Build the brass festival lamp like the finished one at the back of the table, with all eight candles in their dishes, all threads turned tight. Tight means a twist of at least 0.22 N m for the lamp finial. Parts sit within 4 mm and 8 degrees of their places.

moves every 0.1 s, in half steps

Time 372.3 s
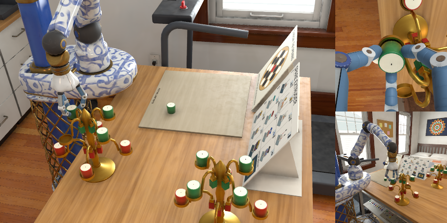C536 R407707545503600499568497427032t500477647i521512647m479513646e428606614

R500510500t500505498i493496497m505497498
R500506500t500502499i498498499m502499499
Rt500499500i501500500m499500500
Rt500499500i501501500m499501500
Rt500498500i501501500m498501500
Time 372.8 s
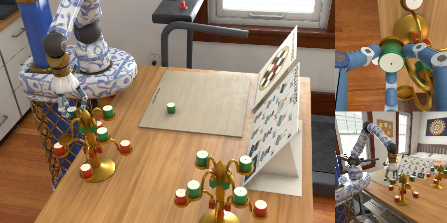C536 R407708545503600499568497427036t500475647i522513647m477513646e428606613

Rt500498500i502501500m498501500
Rt500494500i505502500m495503500
Rt500494500i505503500
Rt500495500i504502500
hold
hold
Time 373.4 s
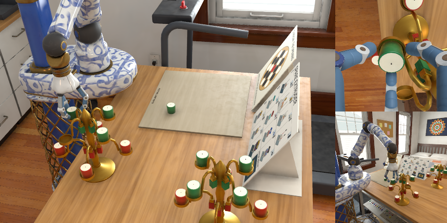C536 R407708545503600499568497427048t500468647i528516647m472516646e428606613

hold
R497476503
R495454509t500499500i501500500
R493446531503498503500e486478546
R497456552503494505500e480474563
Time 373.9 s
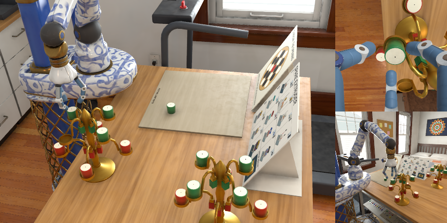C536 R406700547502600499569498428049t500467647i528516647m472516646e426603619

R535494565502486504500e479474568
R576532569502480501500
R601552569502480501500
R604556569502480501500
R603554570500478500500
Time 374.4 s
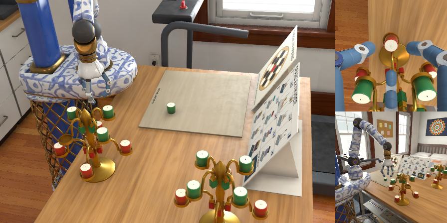C536 R427709567499600500581501441050t500467647i529516647m472516646e423599632

R603554570501478498500
R603554570501478498500
R603556570501478498500
R603556570500478497500
R602554567500478497500
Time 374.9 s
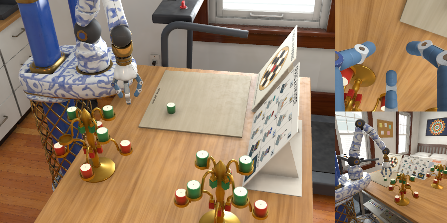C536 R452722584499600500590501457050t500467647i529516647m472516646e431600635

R602554567501478498500
R602556567501478498500
R602554567503478497500
R597552565503480497500
R584546558501482498500
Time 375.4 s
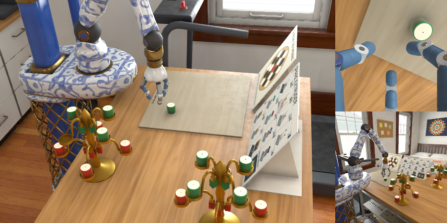C536 R478737602499600500597501475050t500467647i529516647m472516646e449607638

R573538546500486497500
R555528534500488497500e538524513
R536518522e527516511
R520508511501496498500e512508504
R507502503
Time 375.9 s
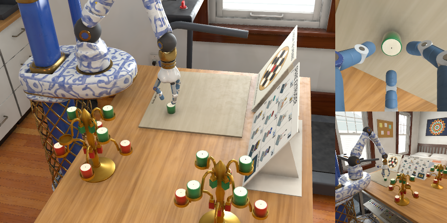C536 R491744611499600500599501484050t500467647i529516647m472516646e459613641

hold
hold
hold
R498514499
R500530500
R500540500
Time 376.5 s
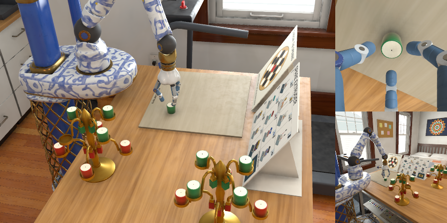C536 R490746611500600500599500485050t500467647i529516647m472516646e461614640

R501540498t500503500i497499500m502499501
R498534499t500506500i495497500m504498501
R500524500m504497500
R500512500t500506500i495497500m505497500
Rt500506500i495497500m505497500
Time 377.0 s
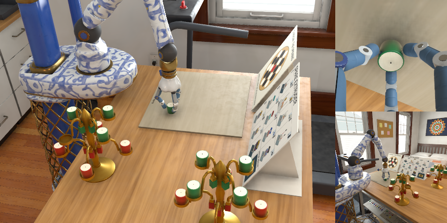C536 R491754610500600500599500484039t500473647i524513647m476514647e465619636

Rt500506500i495497500m505497500
Rt500501500i499500500m505497500
Rt500503499i497498499m503498499
Rt500506497i492495496m507496496
Rt500508497i490494496m508495496
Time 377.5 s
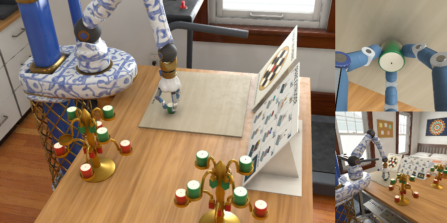C536 R491754610500600500599500484032t500476647i522513647m480512647e465619636

Ri490494496
R498496499
R495480496
R489460488500498500500
R472446467500494500500
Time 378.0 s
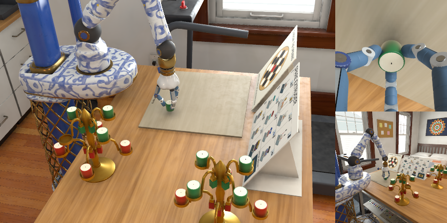C536 R490750609500600500599500485032t500476647i521512647m479512647e462616637

R457440448500490500500
R444434432500486500500t500508497i490493496m509495496
R436426423500484500500t500509497i489492495m510495496
R433422420500484500500t500510496i488492494m512494495
R433422418499484502500
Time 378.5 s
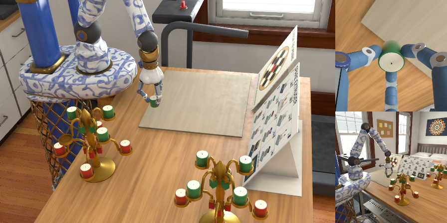C536 R473730590501600500600499499032t500477647i521512647m480512647e445606632

R433422418500484503500m511494495
R433422418500484503500
R433420418499484502500
R433420418499484502500
R433422418500484500500
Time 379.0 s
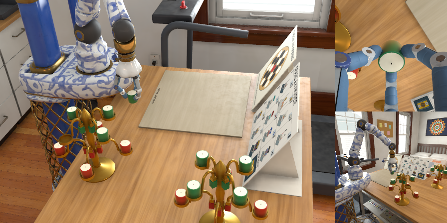C536 R455709568500600500599500514031t500477647i521512647m480512646e430601630

R433422418500484500500
R433422418499484502500e494502482
R432422419499484502500
R434424419499484502500
R431428416499484502500
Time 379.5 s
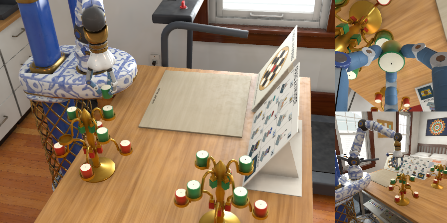C536 R437688546500600500596500528031t500477647i521512647m480512646e427602624

R425442411499484502500
R419460409500482500500
R415486405500482500500
R413510407499484502500
R419538416499486502500
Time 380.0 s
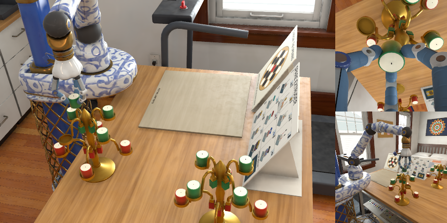C536 R416683522500600501590500543031t500477647i521512647m480512646e426611604

R431560429499488502500
R454574452497492500500
R476578476497496500500
R493564492
R500546497
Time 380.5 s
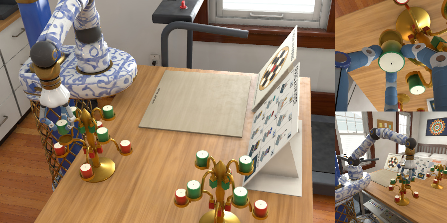C536 R407700513500600500588500548031t500477647i521512647m480512646e423620591

R500524500
Rt500507497i492493496m508496497
hold
hold
R500510497504500498500i491494496m507496497
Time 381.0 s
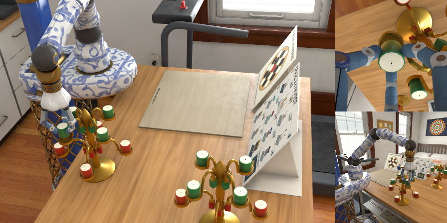C536 R407702513500600500588500547032t500476647i522512647m480512647e423621591

R498520496505500497500
R498522496
R500518500
R500512503e508506496
R500510500t500506498i493495497m505497498
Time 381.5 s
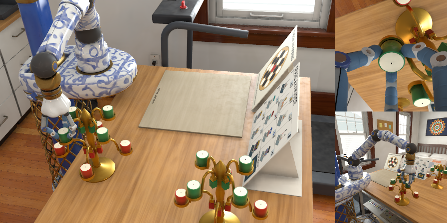C536 R406707513501600502588498547032t500476647i522512647m480512647e423624588

R500506500t500502499i498498499m502499499
R500502500t500499500i501500500m499500500
Rt500499500i501501500m499501500
Rt500498500i501501500m498501500
Rt500498500i502501500m498501500
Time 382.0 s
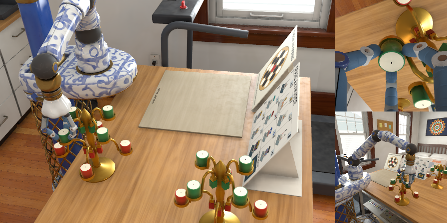C536 R407708513501600502588498547036t500474647i524513647m478513647e423624588

Rt500495500i504502500m495503500
Rt500494500i505503500m494503500
hold
hold
hold
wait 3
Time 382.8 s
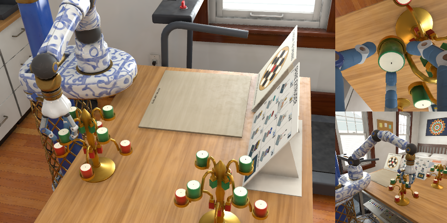C536 R407708513501600502588498547049t500468647i529516647m472516647e423624588

R500480503t500499500
R499458507t500498500i501501500m498501500
R499438520t500494500i505503500m494503500
R501426537t500498500i501501500m498501500
R501414552499500502500t500494500i505503500m495503500
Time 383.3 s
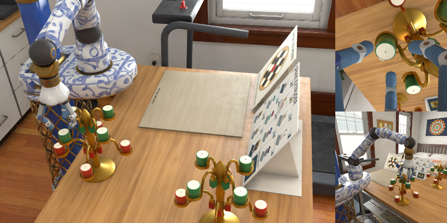C536 R406696517501600502588498547057t500464647i531518647m468518647e423618594

R503406564t500498500i502501500m499501500
R500402567t500493500i506504500m494504500
R500406564500500500500t500499500i502501500m498501500
R502420555t500494500i506504500m494503500
R502434545t500498500i502501500m498501500
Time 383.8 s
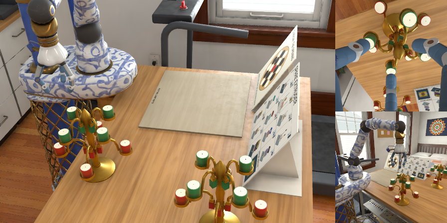C536 R407672533500600500588500547067t500458647i536521647m464521647e420605613

R500452531502500501500t500493500i506504500m494504500
R501466521t500489500i509505500m491506500
R501482511t500485500i513508500m486508500
Rt500485500i513508500m487507500
R500500500500500500500i509505499
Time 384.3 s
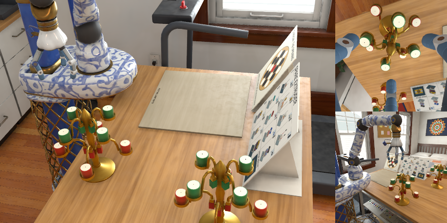C536 R407664538500600500588500547100t500441647i550529648m450529647e418602618

R500500500
hold
hold
hold
hold
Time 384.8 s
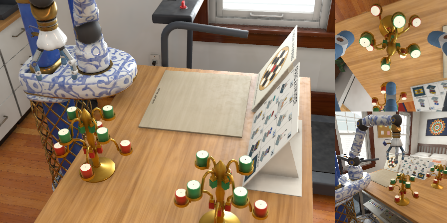C536 R407664538500600500588500547109t500437647i554531647m446531647e418602618

hold
hold
hold
hold
hold
